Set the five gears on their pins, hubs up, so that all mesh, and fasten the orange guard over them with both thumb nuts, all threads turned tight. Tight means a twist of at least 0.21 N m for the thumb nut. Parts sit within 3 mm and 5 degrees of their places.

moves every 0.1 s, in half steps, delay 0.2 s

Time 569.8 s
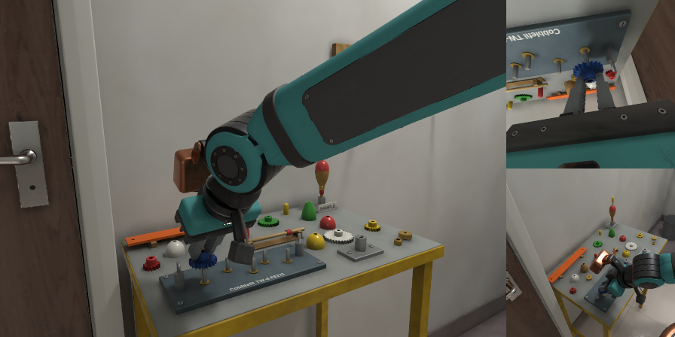C511 R477560380463577552419500441017

R502498498
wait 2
R502504498
R502510498500500502500
R500512498
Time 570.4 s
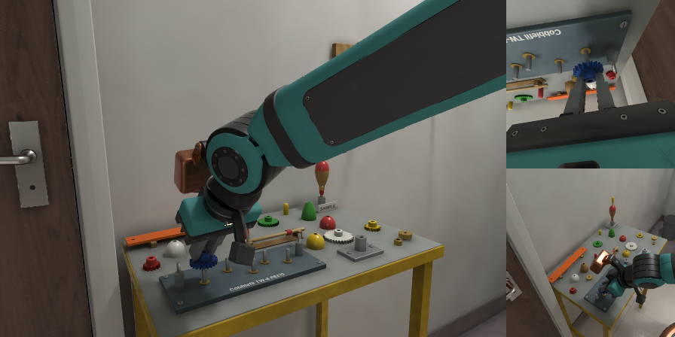C511 R477561380463577552419500441017

R500510498
hold
R501502496
hold
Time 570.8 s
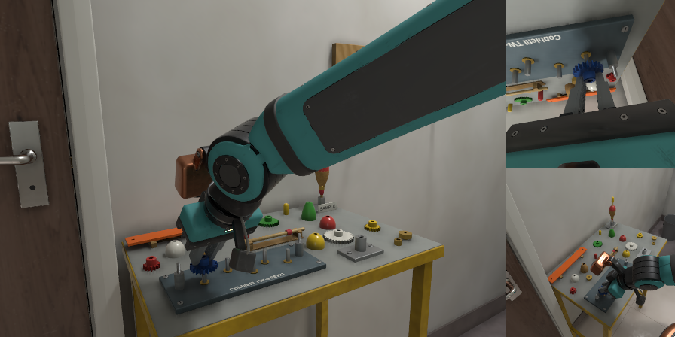C511 R477563380462577552419499441017

R504500497
R502502500
R502504500
hold
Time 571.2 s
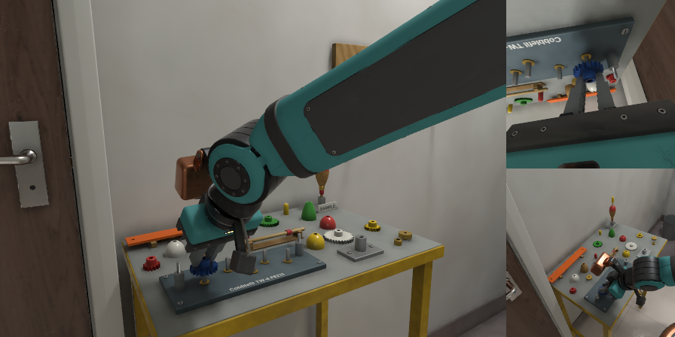C511 R477563380462577552419499441017

R500500498
hold
hold
hold
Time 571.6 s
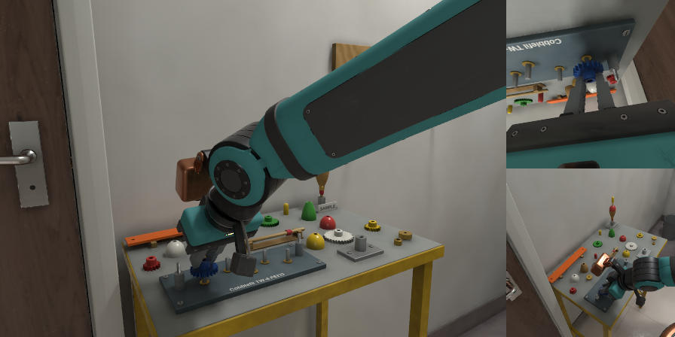C511 R477564380462577552419499442017

R502506498
R502512498
R502518498
R500518498
R500518498
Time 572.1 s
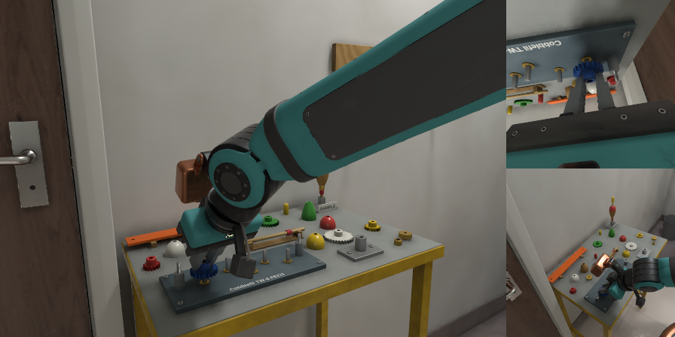C511 R477566380462577552419499442017

R500514498502500500510
R502508500500500500508
R502498500
R502476500500500500500
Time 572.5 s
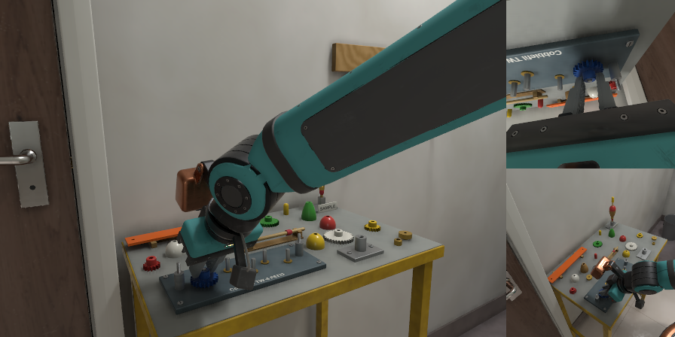C511 R477569380462577552419500441027

R504452501
R525430514500504500500
R548422532500508500500
R576434552500510500503
